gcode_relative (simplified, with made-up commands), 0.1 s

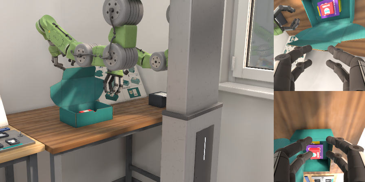R 507 -167 945, 4 26 -97, -99 12 -1, 28, tips 18 -22 146, 18 22 146, -18 22 146, -18 -23 146. L 607 58 1109, 22 -59 -78, 42 77 -47, 33, tips 18 25 147, 18 -24 147, -18 -24 147, -18 24 147. Base. Camera -735 1075 1324, 63 -75 -21, -76 -65 2

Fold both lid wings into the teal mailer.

T1 G91 G1 X-1.9 Y-3.1 Z13.8 A0.3 B-0.2 C-0.2 S31.4
T2 G91 G1 X3.3 Y7.8 Z-2.3 A2.1 B-1.8 C-6.8 S32.6
M100 (base) -0.3 0.1 0.0
